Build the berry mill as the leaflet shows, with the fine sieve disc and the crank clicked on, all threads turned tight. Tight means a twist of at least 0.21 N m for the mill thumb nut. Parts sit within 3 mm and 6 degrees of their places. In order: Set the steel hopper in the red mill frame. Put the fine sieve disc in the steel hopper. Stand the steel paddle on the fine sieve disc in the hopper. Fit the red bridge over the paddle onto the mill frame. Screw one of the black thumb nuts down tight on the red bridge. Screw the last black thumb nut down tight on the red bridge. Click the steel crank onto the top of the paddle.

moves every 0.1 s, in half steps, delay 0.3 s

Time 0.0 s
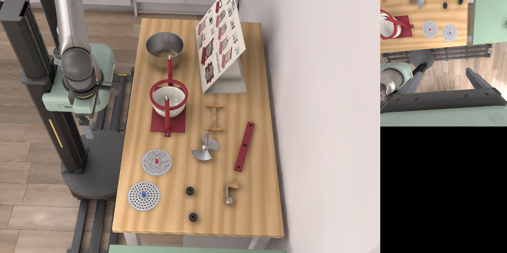C555 R432737424500600500497500400110e410673512

hold
B500497500
B500489500
B500478500
B500467500
B500458501
B500450501
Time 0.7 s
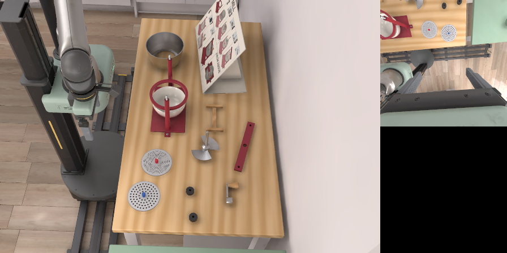C555 R432737421500600500497500400110e410673510

B500443500
B500438500
B500436501
B500435501
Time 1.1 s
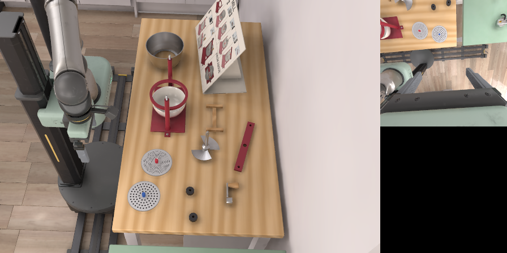C555 R431737401500600500497500400110e410673492

B499436501
B499439500
B500443500
B500450501
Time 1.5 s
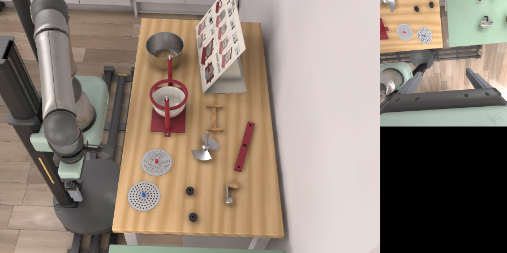C555 R431737373500600500498500400110e409673464

B500458501
B500466500
B500476500
B500487500
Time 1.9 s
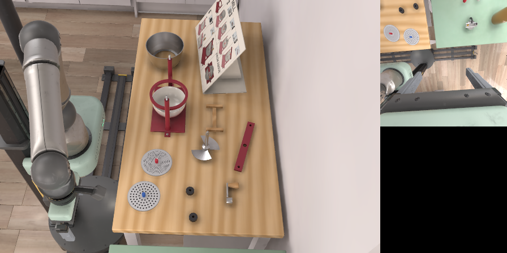C555 R430737348500600500498500400110e408673438

hold
hold
hold
hold
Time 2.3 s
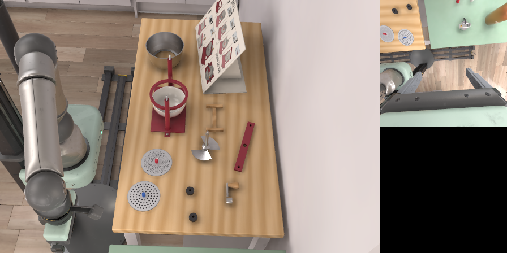C555 R430737339500600500498500400110e408673427

hold
R511496511
R523492524
R541488544500498500500
R557488558
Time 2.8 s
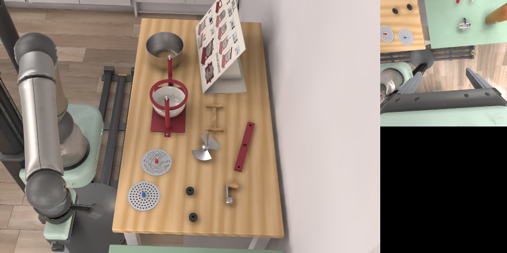C555 R430737340500600500498500400110e408673427

R567492571502496501500
R571496576504494501500
R573498577504494501500
R571502578502494501500
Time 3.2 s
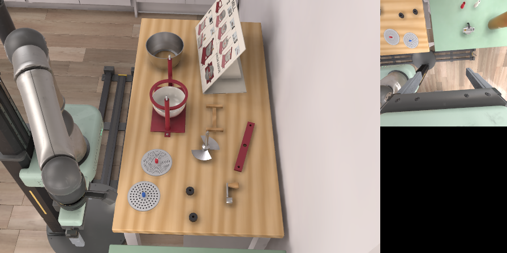C555 R439735348500600500499500400110e401672431

R569504582502492501500
R565504582504492501495
R565506582504494501500
R562508584503494499493
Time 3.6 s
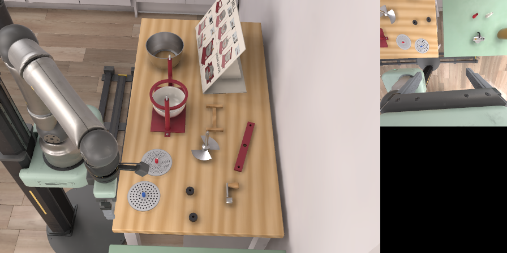C555 R455735366499600501503501400110e395672432

R561510587503492499500
R558510589504492501494
R556510590504492501500
R553510591504494501493
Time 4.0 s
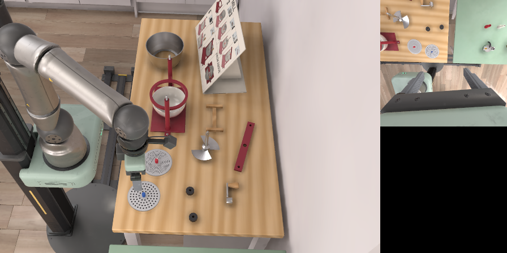C555 R469736384498600503509503400098e396672434

R550512594504494500500
R548514593503492499493
R544514594502492501500
R540514597504494501494
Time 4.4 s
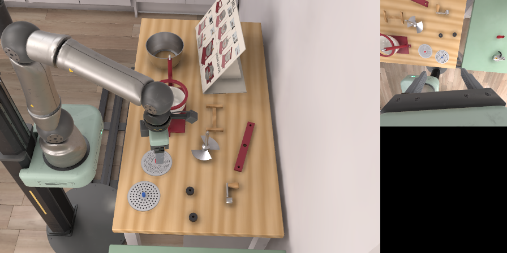C555 R481738404496600505514505401085e400672435

R538516598504494500500
R533516598503492499493
R533518600502492501500
R530520601504494501493
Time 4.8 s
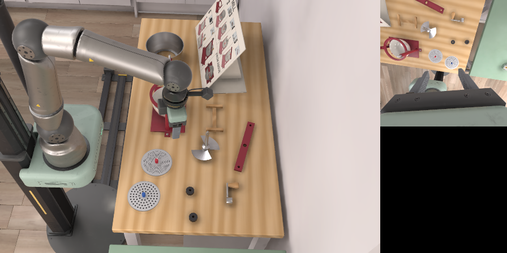C555 R491742426495600507519507402072e405672439

R524520601504494500500
R519520601504492500494
R517520603502492501500
R515522602502494501500
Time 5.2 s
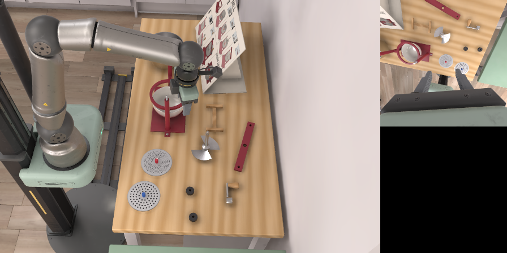C555 R498746448494600508524509403058e412673443

R510524602504494500500e524510537
R506524603504492500500
R501526603503492499500
R500528601504494500497
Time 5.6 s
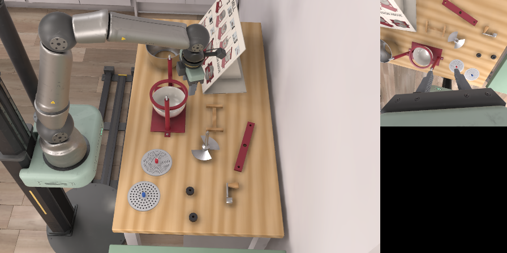C555 R502750471494599509530511405052e418675449

R498528602504494501497
R493530602502494501500
R489532601503494499500
R486534598504492500500
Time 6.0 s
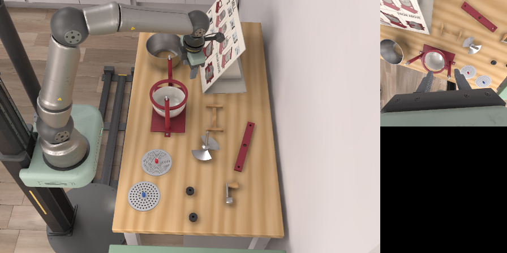C555 R502756493493599512535513407051e423678457

R485536597504492500500
R483540596504494501500
R479544595504494501500
R476546591504494500500
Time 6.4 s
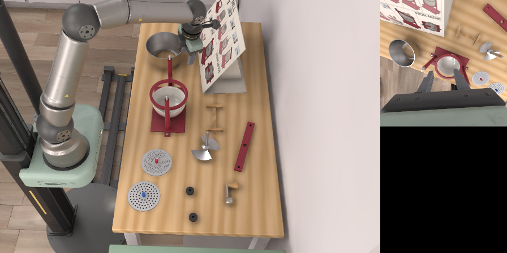C555 R500763516492599513540515409049e428682466

R473550588503492499500
R474556584503492499500
R474566580504494500500
R475570572504494500500e509536550
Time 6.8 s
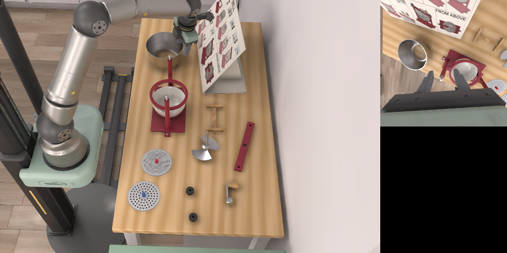C555 R496773537491598515544518412049e432687476

R477574560
R480574548502498501500
R487556529
R492538516
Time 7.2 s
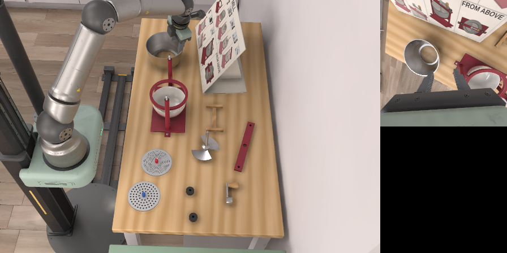C555 R490787555490598517549519415049e435695487

R495518507
hold
hold
hold
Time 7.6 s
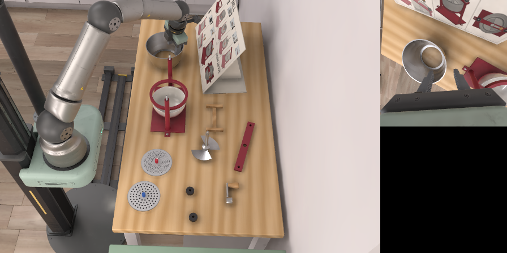C555 R486800562490598517549520415049e437701493

hold
R502508501
R504516500
R504530500
R504540500501498498497
R503548503
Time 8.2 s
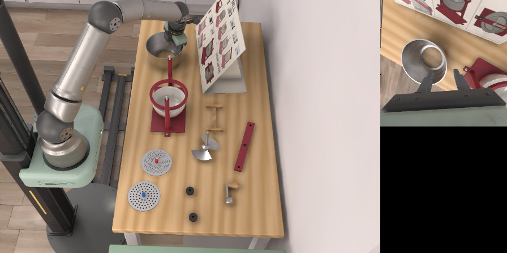C555 R486801562490598517549520415049e437702494

R500548504500500500495
R498544506
R498538506500500500492
R496532505
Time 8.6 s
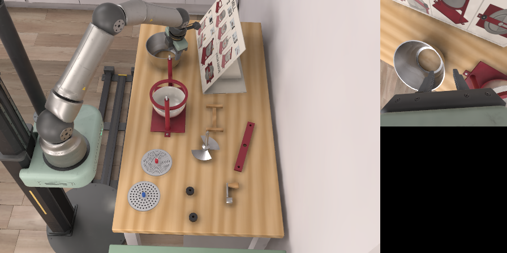C555 R487809563490598517550520416046e440705496

R496526505500500500497
R499516504
R499508502
hold
